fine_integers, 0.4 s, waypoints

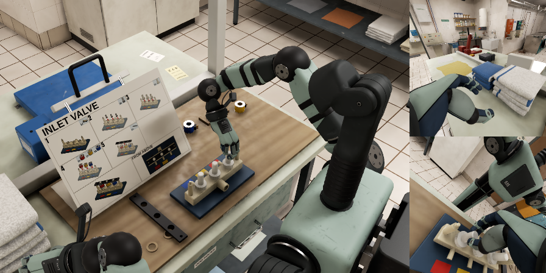R 428 -160 115, 0 0 -100, -92 39 0, 11, tips 11 28 104, 20 51 105, 5 52 105, -8 34 54. L 482 440 268, 63 -31 -71, -45 -89 0, 44, tips 13 -11 104, 19 -67 105, 5 -68 105, -8 -33 56. Camera -71 648 1060, 43 -59 -68, -81 -59 0
42836,-15952,11459,-17280,26170,6,1134,1068,2782,10419,1972,5116,10488,534,5236,10522,-817,3364,5360,48182,44033,26756,26834,-6365,10950,4419,1298,-1078,10414,1938,-6745,10516,546,-6768,10519,-820,-3347,5561

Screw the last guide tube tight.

42785,-15955,11538,-4585,30997,-44,0,1555,4099,10014,1867,4521,10300,489,4506,10222,-817,3365,5079,48091,44034,26795,26807,-6453,11006,4433,1335,-1032,10411,1940,-6734,10516,548,-6757,10518,-818,-3347,5571
